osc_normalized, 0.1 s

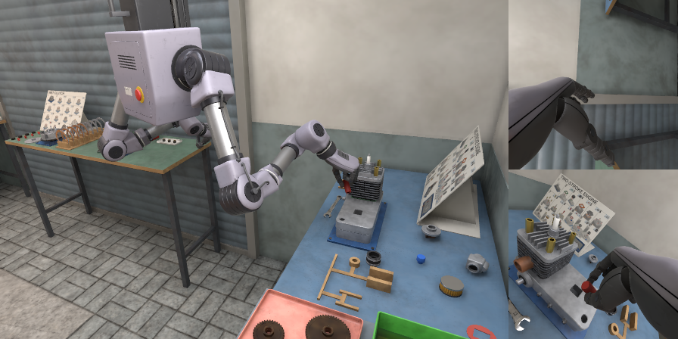R 393 -448 189, 14 1 -99, 60 -80 8, 5, tips 14 32 124, 21 58 126, 5 45 63, -12 43 56, -28 40 51. L 344 282 170, 24 63 -74, -96 26 -9, 96, tips 15 12 123, 26 -105 124, 5 -106 125, -16 -106 122, -40 -102 103. Base. Camera -464 -997 707, 58 70 -42, 75 -66 -6

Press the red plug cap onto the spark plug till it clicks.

[0.083, 0.009, 0.072, 0.082, -0.078, -0.025, 1.00, -0.004, 0.012, -0.004, 0.000, -0.006, 0.001, 0.000, 0.000, 0.000, 0.000, 0.000, 0.000, 0.000, 0.000, 0.000, 0.000, 0.000, 0.000, 0.000, 0.000, 0.000, -1.00, 0.000, 0.000, 0.000, 0.000, 0.000, 0.000, 0.000, 0.000, 0.000, 0.000, 0.000, 0.000, 0.000, 0.000, 0.000, 0.000, 0.000, 0.000]
